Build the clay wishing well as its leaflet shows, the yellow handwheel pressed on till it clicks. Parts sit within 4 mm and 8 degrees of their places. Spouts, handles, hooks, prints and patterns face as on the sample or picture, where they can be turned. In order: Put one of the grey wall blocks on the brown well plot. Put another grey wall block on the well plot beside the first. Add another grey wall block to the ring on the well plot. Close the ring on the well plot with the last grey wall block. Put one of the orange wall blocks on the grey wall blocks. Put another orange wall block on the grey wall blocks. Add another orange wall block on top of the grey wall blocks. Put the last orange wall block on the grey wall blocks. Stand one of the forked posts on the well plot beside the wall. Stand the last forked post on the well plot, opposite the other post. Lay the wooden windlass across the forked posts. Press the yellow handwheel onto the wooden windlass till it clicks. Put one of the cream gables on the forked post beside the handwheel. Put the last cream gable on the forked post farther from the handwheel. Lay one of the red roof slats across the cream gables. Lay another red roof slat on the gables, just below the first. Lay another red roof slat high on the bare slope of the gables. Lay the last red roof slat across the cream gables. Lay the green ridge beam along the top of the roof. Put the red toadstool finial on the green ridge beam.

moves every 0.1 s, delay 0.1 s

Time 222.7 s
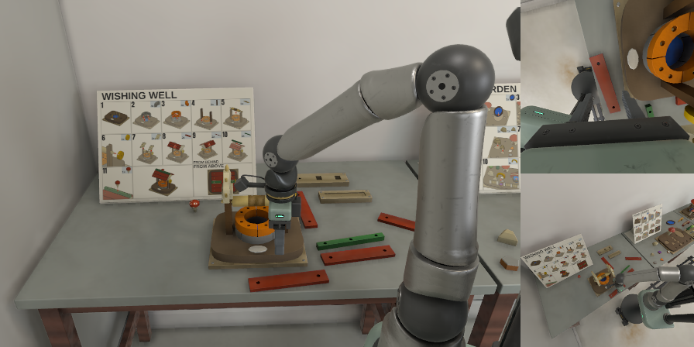C530 R511658435500600499505501600054e568546390

R510526496500489500500
R506517498500493500500
R503509499500497500500
hold
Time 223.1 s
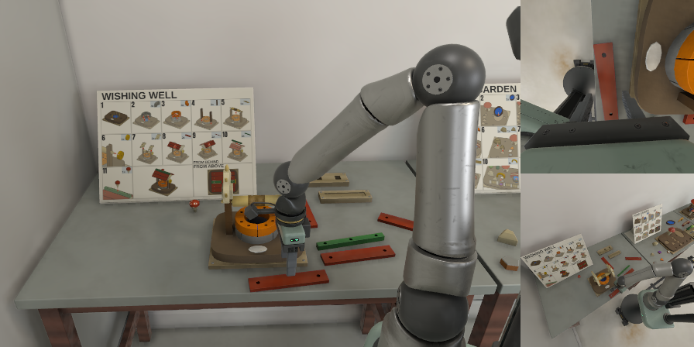C530 R515670434499600499488500599054e570548399

hold
hold
hold
R501506502
R501513503501499500500
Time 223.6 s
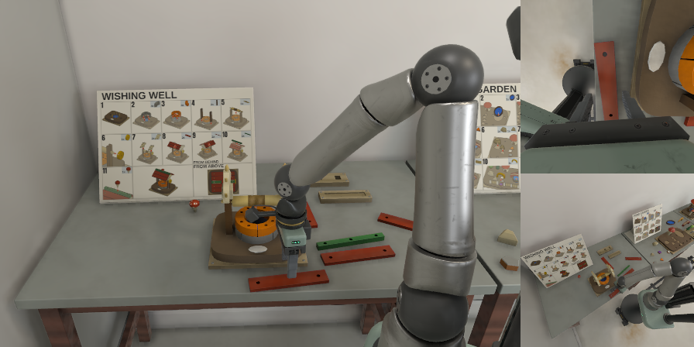C530 R516671433500600499487501599054e570548400

R501521502
R501524500
R500520500
R500513500
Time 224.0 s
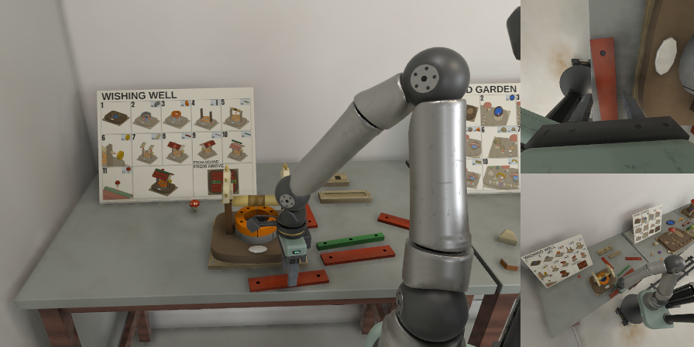C530 R516679434500600500486500599054e569551408

R500506500
hold
hold
R500500500500500499471
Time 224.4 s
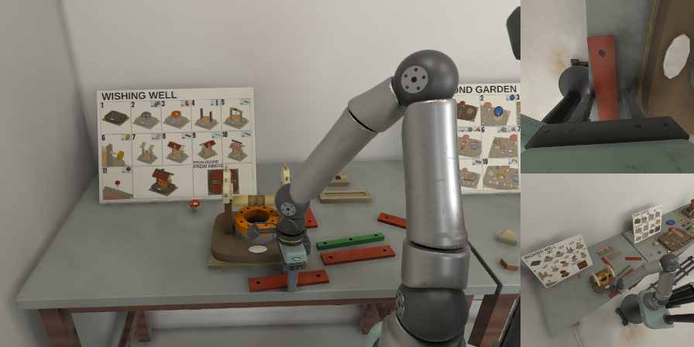C530 R516683434500600500486500599054e567552412

hold
R500500500500500500500
hold
R500499500
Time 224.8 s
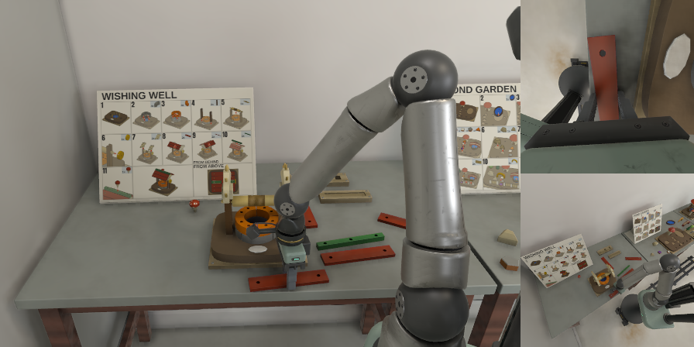C530 R516683434500600500486500599038e567552412

R500494500
R500488500
R500486500
R500487500
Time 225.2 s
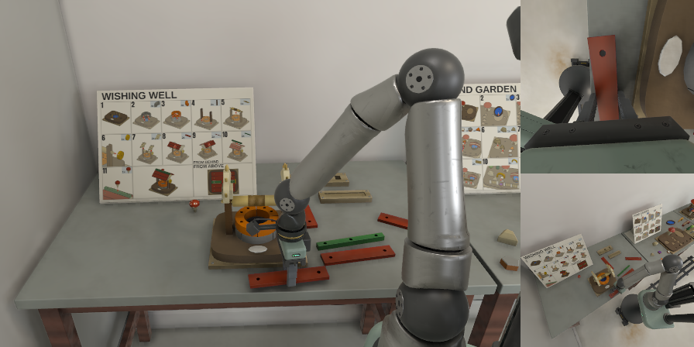C530 R516679434500600500486500599038e568551409

R500492500
hold
R500500500
hold
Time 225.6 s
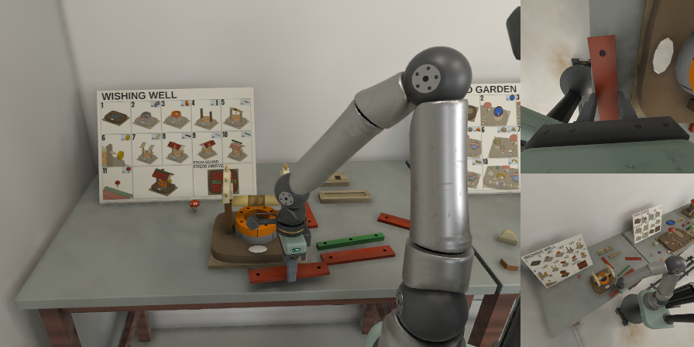C530 R516676434500600500486500599038e569550406

R500499500
R499494501501500500500
R498487503503501500500
R497475505505501500500
R496464507507501501500
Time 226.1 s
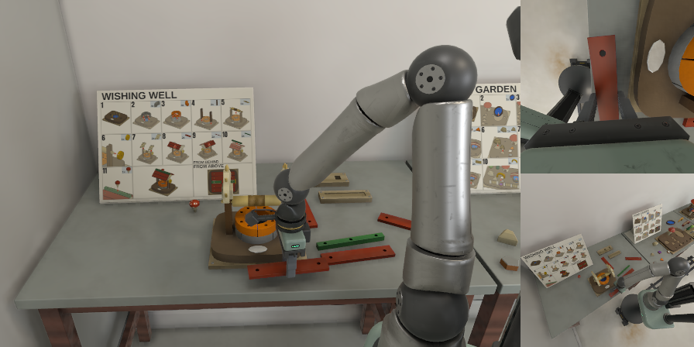C530 R516672435500600503487497599038e569549402

R495455509508502501500
R494450510509502500500
R493447510510502500500e478502428
R493447510511502501500e482507438
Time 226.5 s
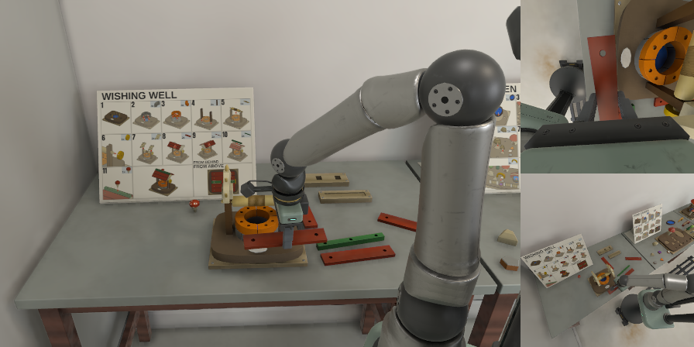C530 R513651439500599516490484598038e564544375

R491448513511502501500e488508455
R489451517512502501500
R484461524515503501500
R479472530516503501500
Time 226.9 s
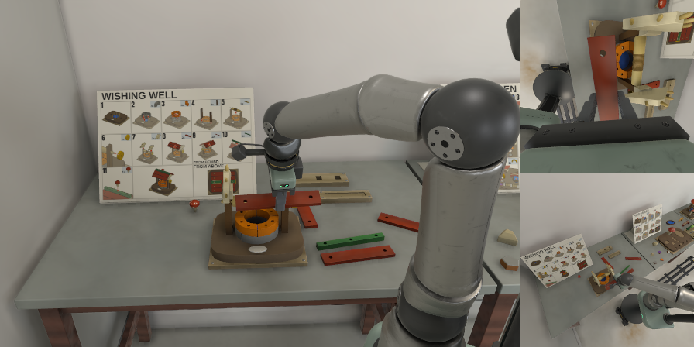C530 R509629446499594534493466594038e557548354

R476485533515503502500e484501508
R477495530514502502500
R483499522510501501500
R490500513506501501500
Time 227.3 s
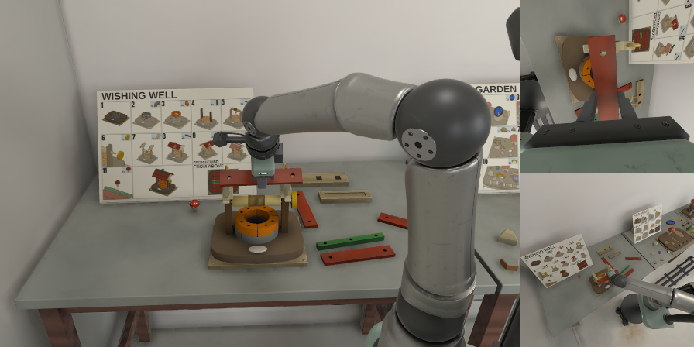C530 R499623459500584554497446584038e550548356

R496501506
hold
hold
R501500500501500500500
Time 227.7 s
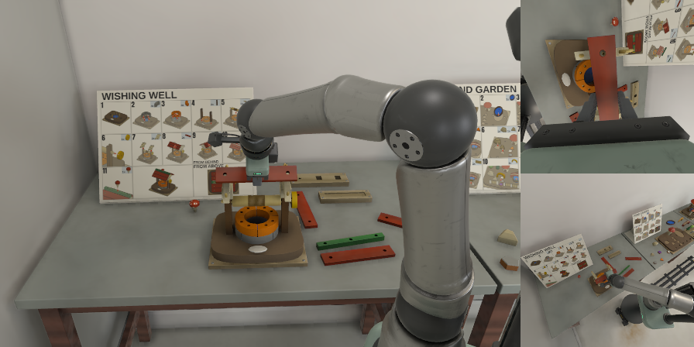C530 R497623462499582557499443582038e547549357

hold
R500500500500500500500
hold
R500503502
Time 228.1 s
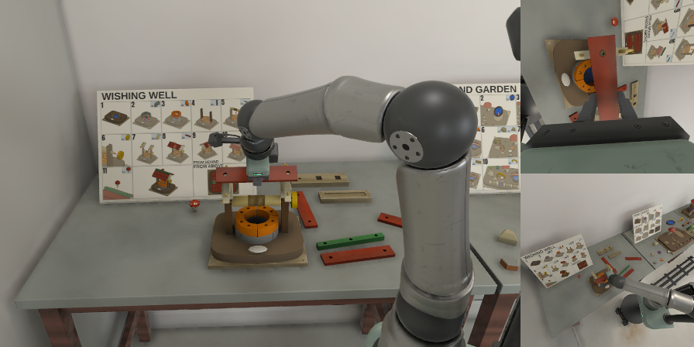C530 R497623462499582557499443582038e547549357

R500506504501499501500
R499507506
R499506504
R500506505
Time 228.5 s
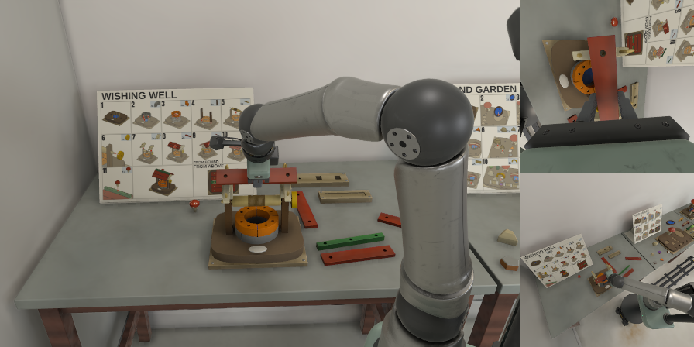C530 R497625464498581558498442581038e547549358

R500507505
R500507505
R500506504
R500503502
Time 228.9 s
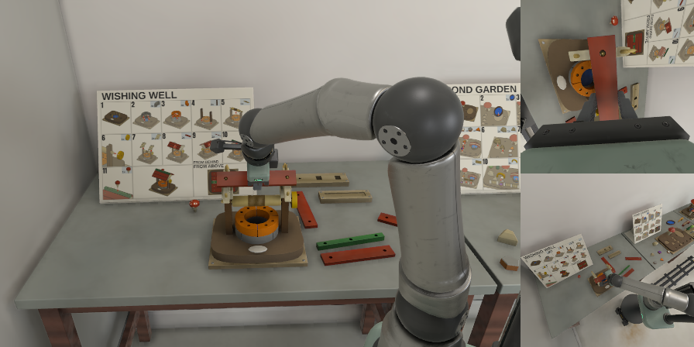C530 R497628466498582558498442581038e545549360

hold
hold
hold
R500500500500500500511
hold
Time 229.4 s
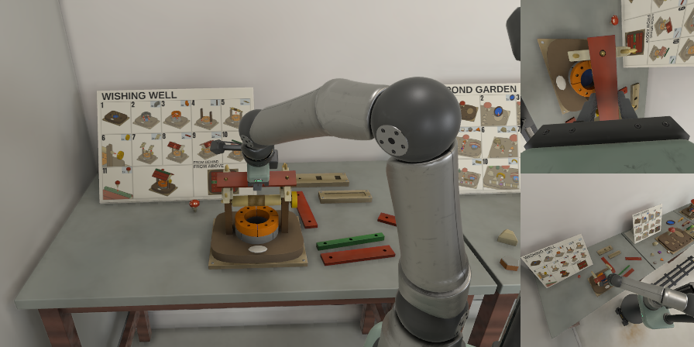C530 R497629466498582558498442582038e545549361

hold
hold
R500498498
R500494495
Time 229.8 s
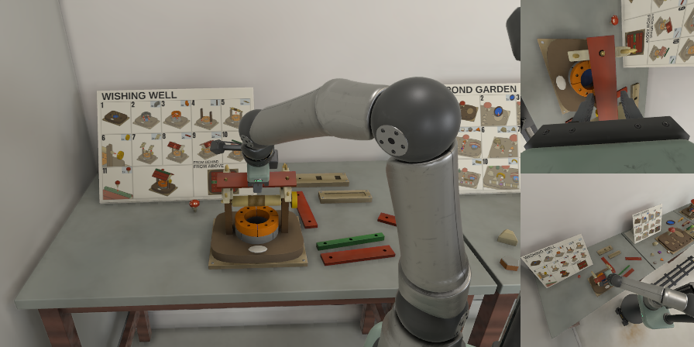C530 R497629466498582558498442582049e545549361

R504489492499500500500
R510486490497500500500
R521489491494499499500
R533496494492498498500
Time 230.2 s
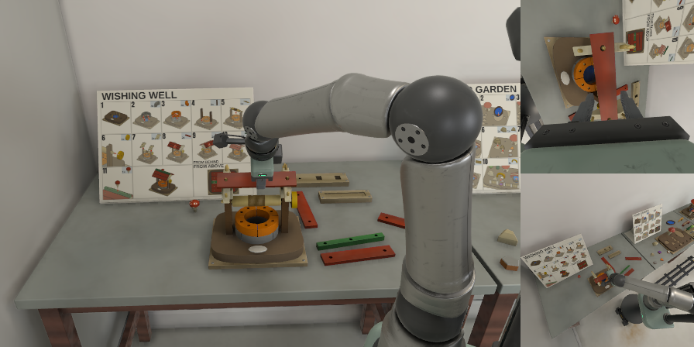C530 R501624462498583555498445583049e549548359

R543501497489498498506e518497497
R549502497488498498500e514498497
R551501497487498498500e511498498
R551502497487498498500e509498501
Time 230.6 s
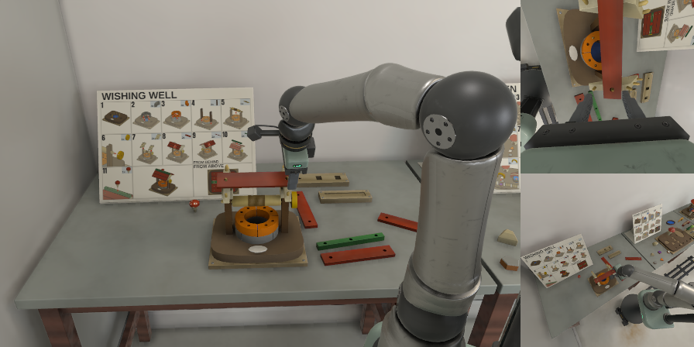C530 R520624460499591540493460591055e558547357

R549508497487497499500e508498506
R546518497488497499500e507498512
R540528498489498498500
R533536498491498498500
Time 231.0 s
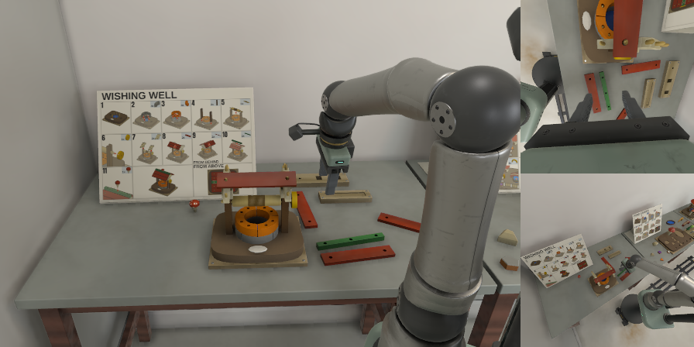C530 R541629458498598522489478597055e562546360

R528542498493499499500
R524544497493499499500
R522545498493499499500
R521546498494499499500
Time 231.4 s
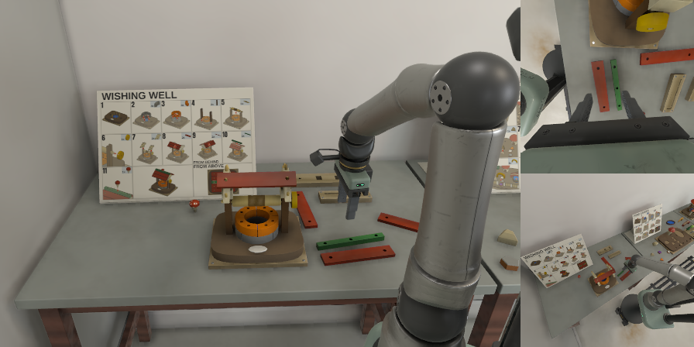C530 R553648457499600510487490599055e566545372

R520543498495498500500
R518537498495499500500
R514528499496499499500
R509518499498499499500
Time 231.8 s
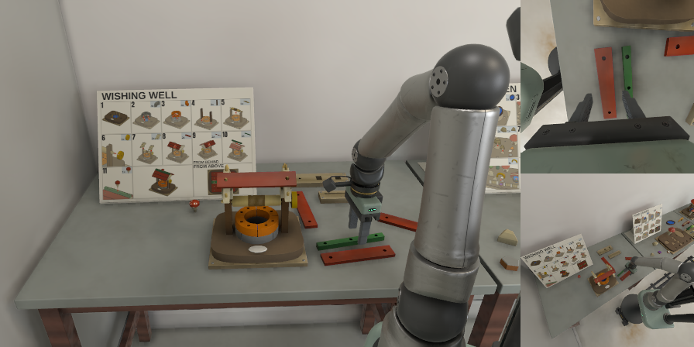C530 R562666456499600501485499599055e573546389

R505509499499500500500
R502503500
hold
hold
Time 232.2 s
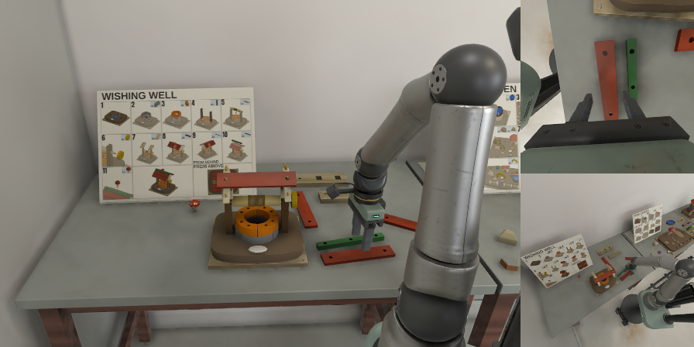C530 R564670456499600500484500599055e575547394

R499506501
R499513502
R500520502e509505521
R500524501e509507524
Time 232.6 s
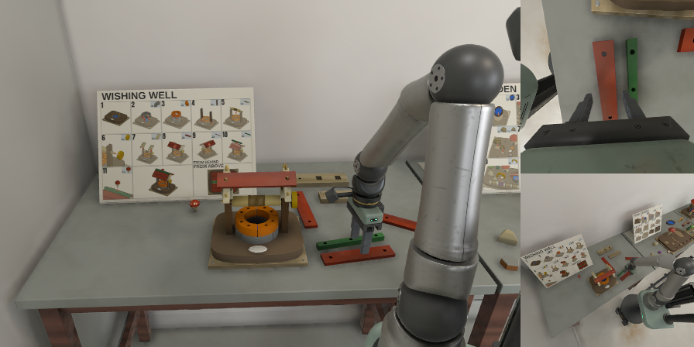C530 R563674456500600500484500599055e576547397

R500520500e505506519
R499512500e502504511
R500505500e501502505
Re500501501
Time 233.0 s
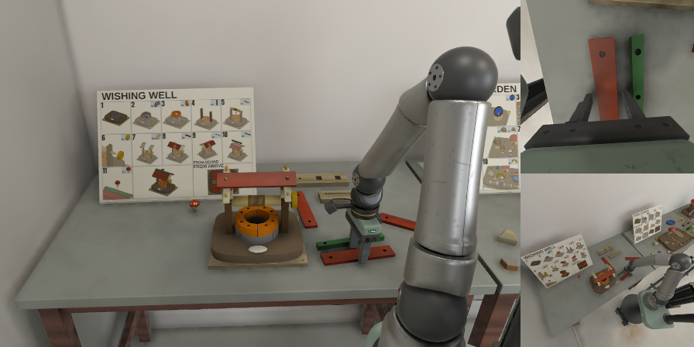C530 R563682457500600500484500599055e578550405

R500500499500500499500
R500500500500500499471
R500500500
hold
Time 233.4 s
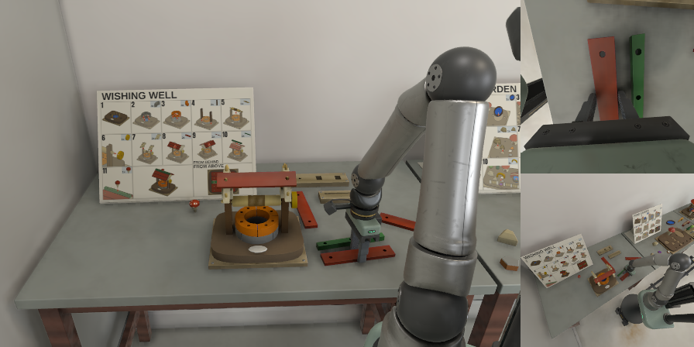C530 R563682457500600500484500599038e578550405

hold
R500497500
R500491500
R500487500
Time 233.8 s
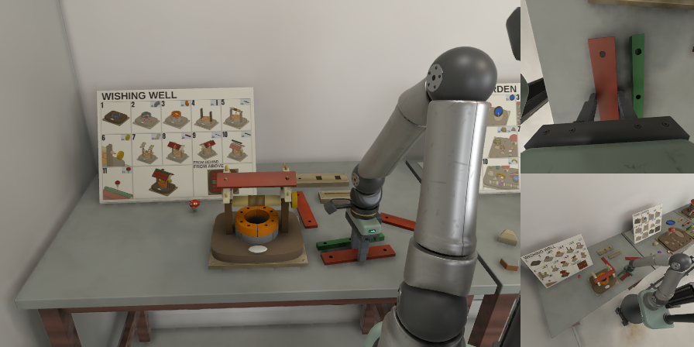C530 R563681456501600500484500599038e578550405

R500486500
R500489501
R500495500
hold
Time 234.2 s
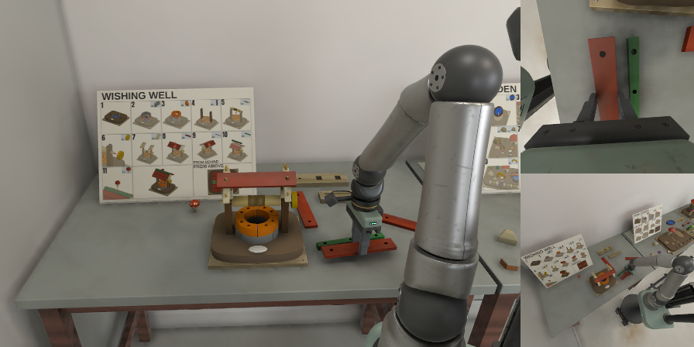C530 R563675457500600500484500599038e577548400

hold
R497495499501500500500
R494488498502501500500
R490477495503501501500
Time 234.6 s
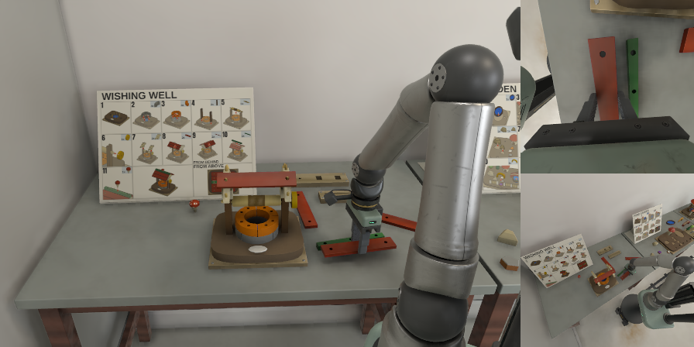C530 R562674456500600501484499599038e576548398

R486467493504501501500
R482460491505501500500
R480455490506501500500
R479453490506501501500
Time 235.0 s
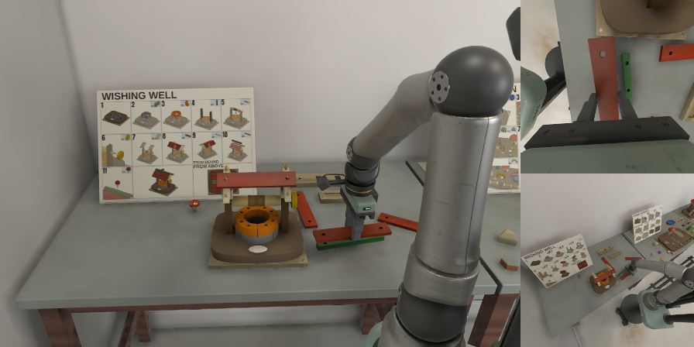C530 R556658453500600508486492599038e569545381

R478454489506502501500e482505447
R475456490507502501500e483508451
R471459491508502501500e487509457
R463467492510502501500
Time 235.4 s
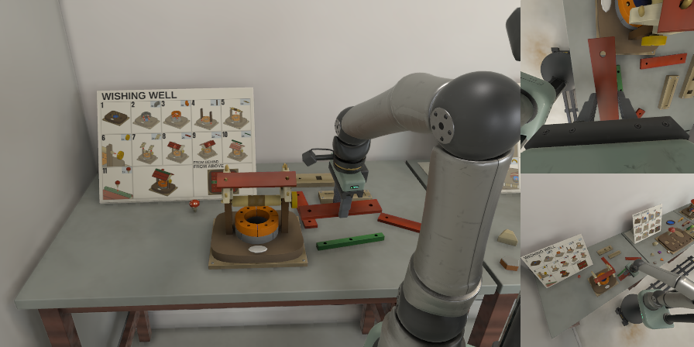C530 R545638448499598519489481597038e561546357

R456477494511502501500
R451488497512502501500e490507481
R449495502513503502500e485506488
R448498506513503502500e482505495
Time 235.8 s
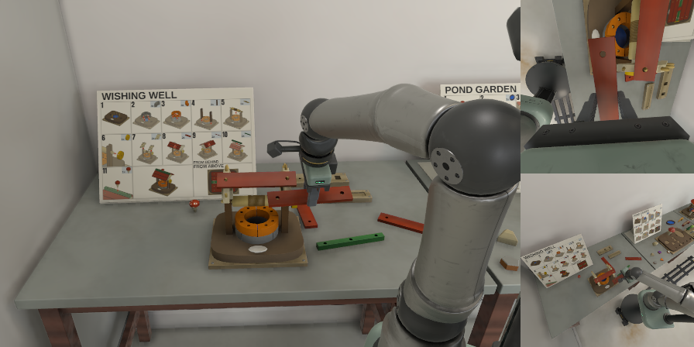C530 R525629447500593536493464593038e556550344

R449499509513502502500e478505500
R454499511512502503500e475506501
R462499511510502503500e475507500
R474499509507501502500e481507500
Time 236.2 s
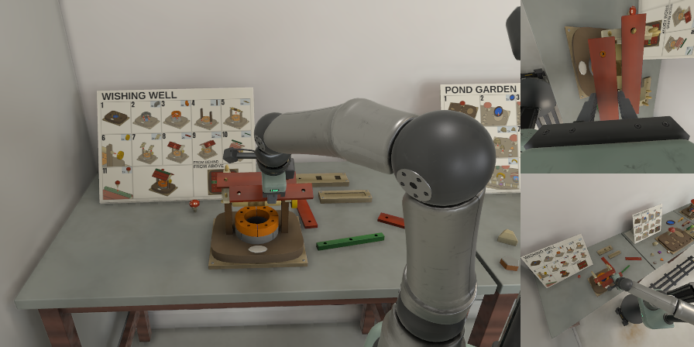C530 R503629451499585553498447585038e546553343

R484499506504500501500
R493499503
hold
hold
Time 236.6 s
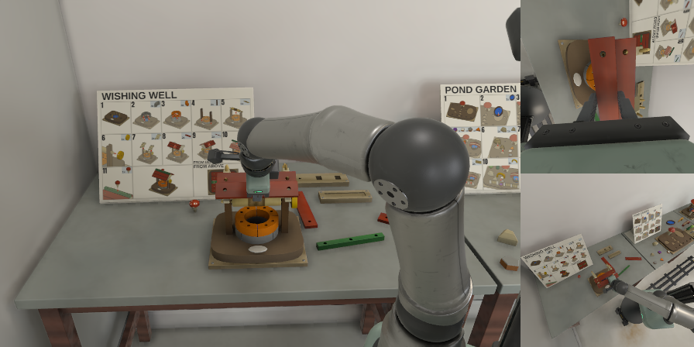C530 R497628453498582558499442582038e540555343

hold
R501503502501501499500
R501505504
R499506504500501499500
R500505504
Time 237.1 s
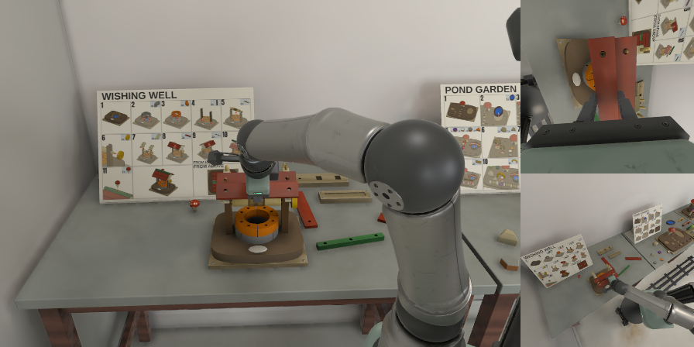C530 R497629454499581558499442581038e539555344

R500505503
R501505503
R500504503
R500503502
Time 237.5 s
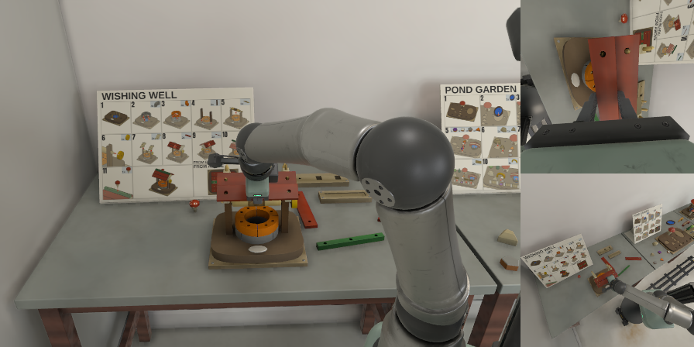C530 R497632456500581558499442581038e537555345

R500502501
hold
hold
hold
R500500500500500500511
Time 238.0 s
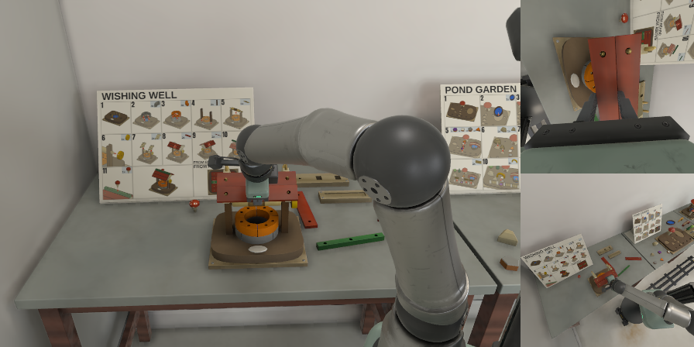C530 R497633456500581558499442581038e537555346

hold
hold
hold
R500497498
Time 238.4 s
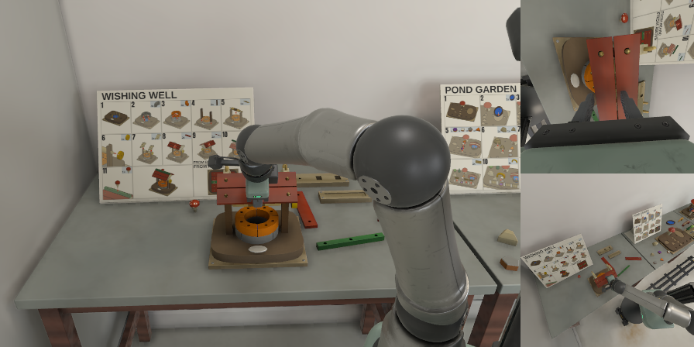C530 R497633456500581558499442581049e537555346

R500493495
R504489493
R510486492499501501500
R521489494497502502500
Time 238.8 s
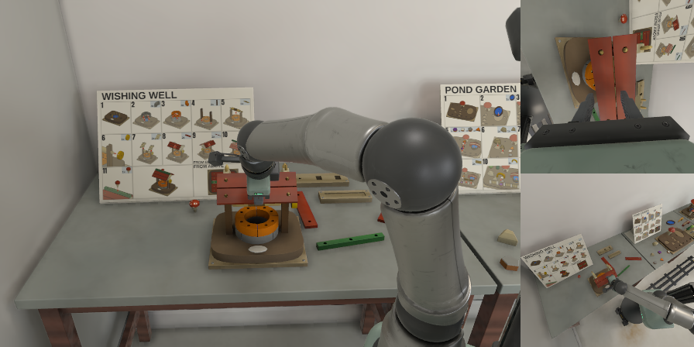C530 R499629454500582558499442582049e539555344

R534495499496503503500
R543500504494505504506e520493501
R548501505493505504500e517494502
R549501506493505504500
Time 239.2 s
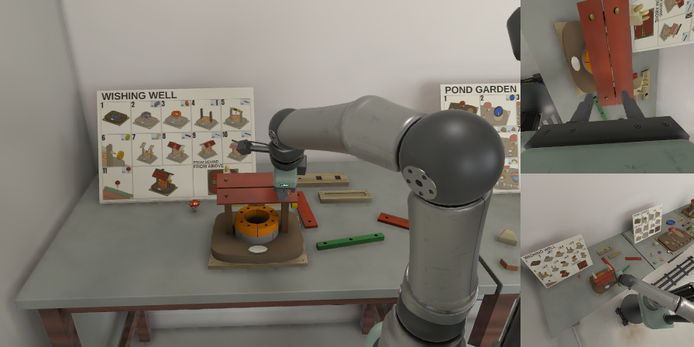C530 R515627453499586552507449585055e548553343

R550501506494506504500
R550501508494506504500
R549500509493506504500
R549500512493506503500e507494517
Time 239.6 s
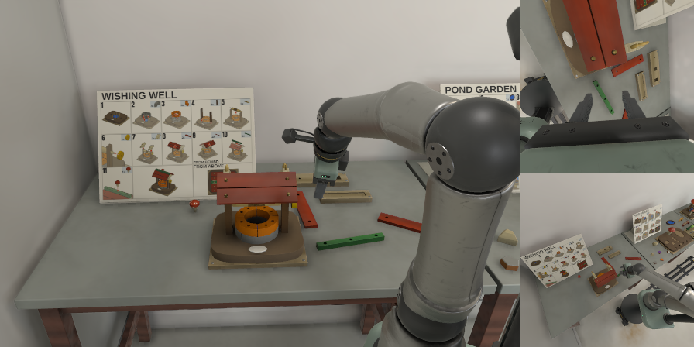C530 R537627456496590543518458589055e556550345

R548500513493506503500e505494520
R548501514493506503500e508493525
R548502516493506503500e510493528
R547505516493506503500
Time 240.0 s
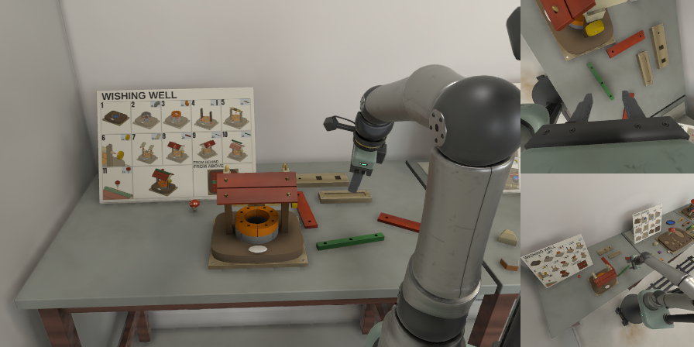C530 R559628462494594533528470591055e560547354

R546509517493506503500
R543516518494506503500
R540523518495505502500
R536529518495504501500
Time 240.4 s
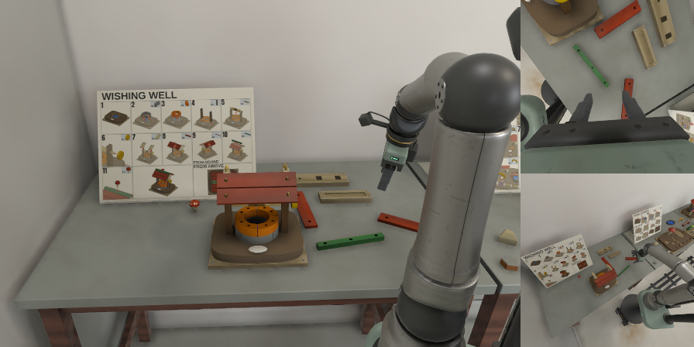C530 R579633469492597524537481591055e567544370

R532533518495505502500
R530536518495505502500
R529536518495504501500
R529536518495504501500
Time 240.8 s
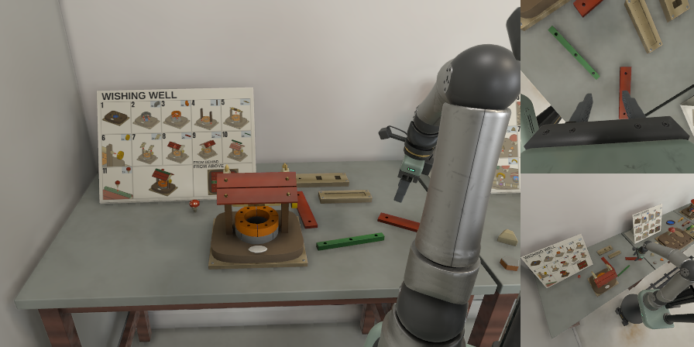C530 R593648477490598516544490589055e578546389

R530536517496504501500
R528534516496504501500e527516536
R524530515496504501500
R519523511497503501500
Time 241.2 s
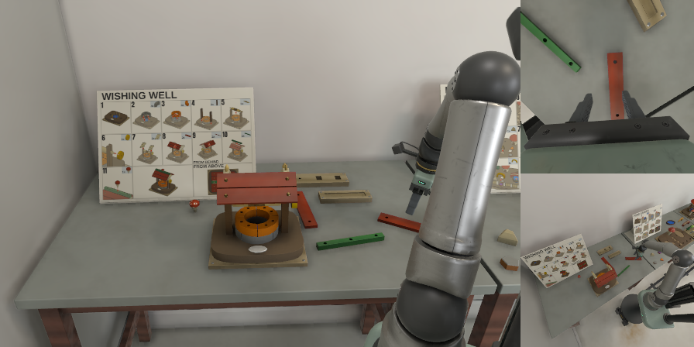C530 R606664484489599510549497587055e590552407

R512515507
R506508504500501500500
hold
R500500500
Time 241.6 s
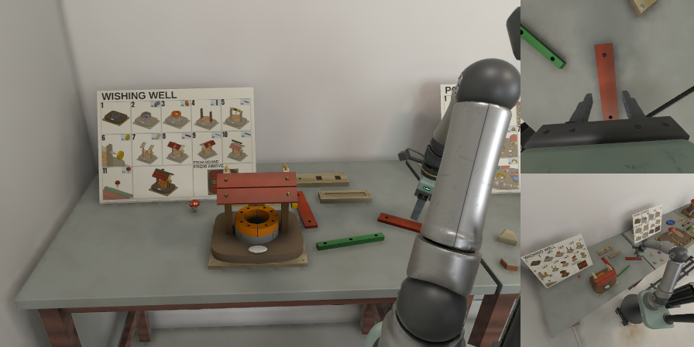C530 R611670487488599508551500586055e595557414

hold
hold
R499506501499500500500
R498514502
R498522502499499500500
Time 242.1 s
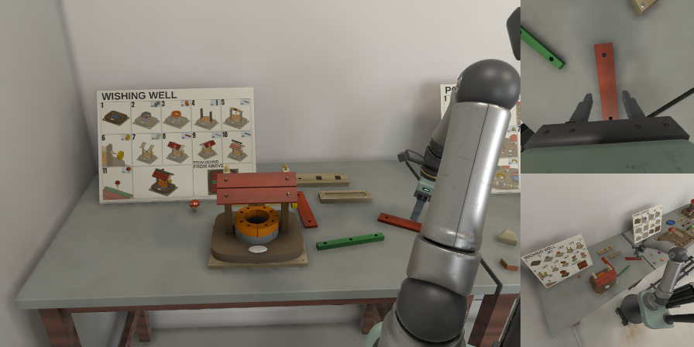C530 R611672487488599507552500586055e596557415

R498525501
R499521501
R500513501
R500505500
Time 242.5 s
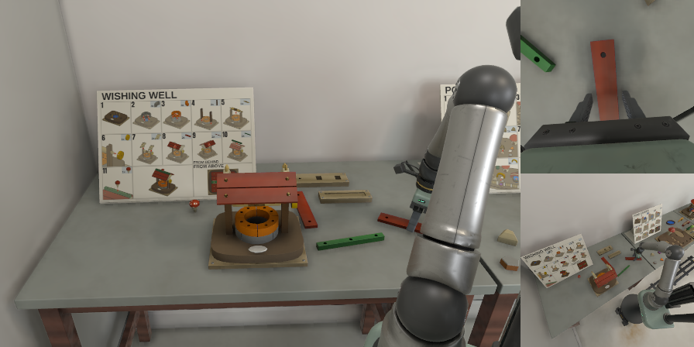C530 R610681488488599506551501586055e598561421

hold
R500500500
R500500500500500500471
hold
hold
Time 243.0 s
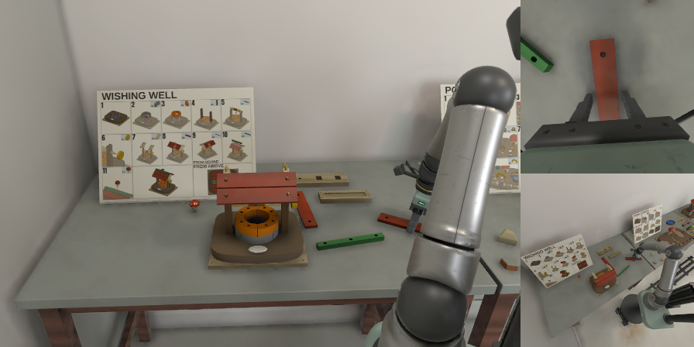C530 R610682488488599506551501586053e598562421

hold
R500499500
R500494500
R500488500
R500486500
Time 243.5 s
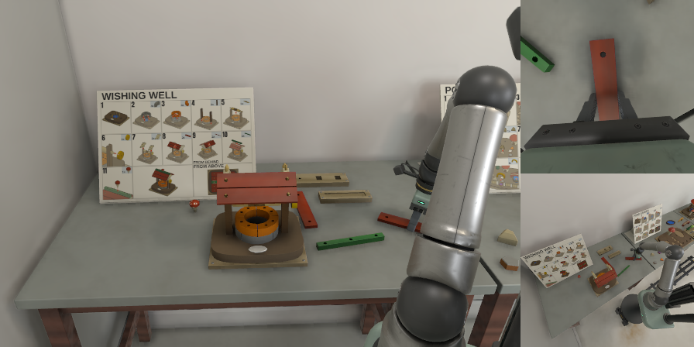C530 R610681488488599506551501586038e598561421

R500487501
R500492500
hold
hold
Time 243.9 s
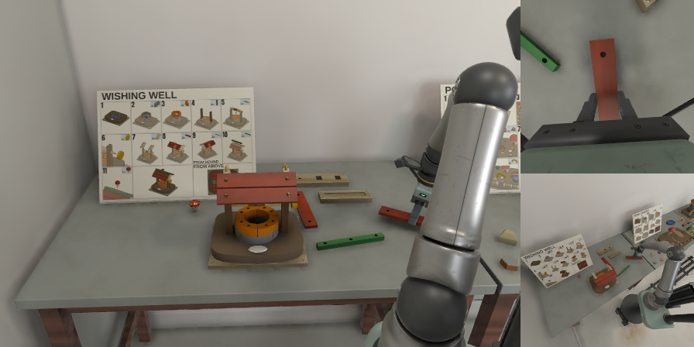C530 R610676488488599506551501586038e597559418

hold
R497496501
R493490502499499500500
R486480502498498500500
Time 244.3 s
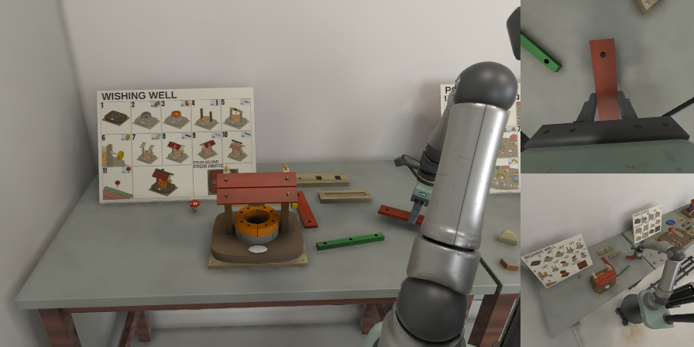C530 R609675488488599506551501586038e596559418

R479472504497497500500
R474465505496496500500
R471461505495496500500
R470458506495496500500
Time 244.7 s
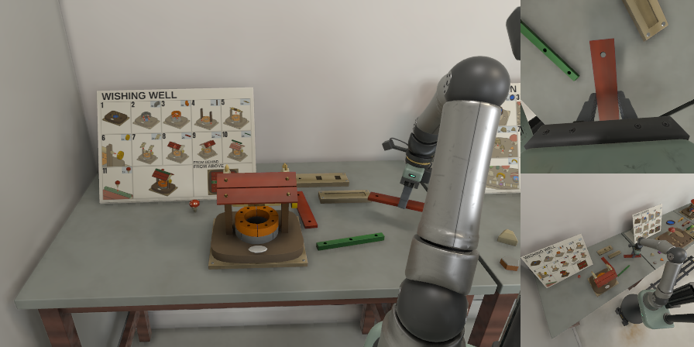C530 R599661490488599500546505589038e591556415

R469459506495496500500
R470459505495496501500
R470459505495496501500
R468460505495495501500
